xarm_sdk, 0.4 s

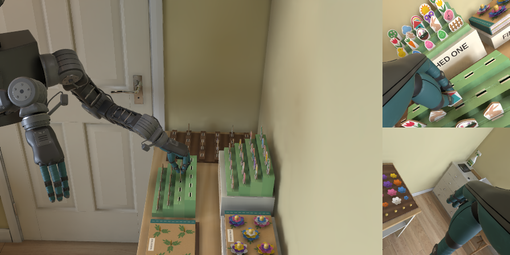R 611 69 463, 0 0 -100, 100 0 0, 96, tips 15 -12 123, 21 106 124, 4 106 125, -13 107 122. L 306 564 117, 5 11 -99, -49 -86 -12, 0, tips 15 -39 125, 23 -53 126, 7 -52 126, -10 -42 56. Base. Camera 1518 -62 1151, -74 41 -53, 48 88 1
right.set_servo_cartesian([611.2, 68.9, 463.3, -180.0, 0.0, 90.0])
right.set_gripper_position(850)
right.move_thumb(14.9, -12.0, 123.1)
right.move_index(21.1, 105.6, 124.2)
right.move_middle(3.9, 106.3, 125.3)
right.move_ring(-12.5, 106.7, 121.6)
left.set_servo_cartesian([306.0, 564.0, 116.5, -173.2, 0.5, -29.8])
left.set_gripper_position(0)
left.move_thumb(14.9, -39.4, 124.6)
left.move_index(23.4, -53.1, 125.7)
left.move_middle(7.0, -52.3, 126.0)
left.move_ring(-9.8, -42.0, 55.7)
base.move(0.0, 0.0, 0.0)

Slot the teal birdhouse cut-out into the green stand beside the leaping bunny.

right.set_servo_cartesian([611.1, 68.9, 463.0, -180.0, 0.0, 90.0])
left.set_servo_cartesian([303.6, 564.9, 113.5, -173.1, 2.1, -31.8])
left.set_gripper_position(1)
left.move_thumb(15.8, -52.5, 119.9)
left.move_index(22.2, -46.0, 122.8)
left.move_middle(6.0, -44.9, 122.6)
left.move_ring(-9.8, -42.1, 55.7)
base.move(0.1, 0.2, 0.0)
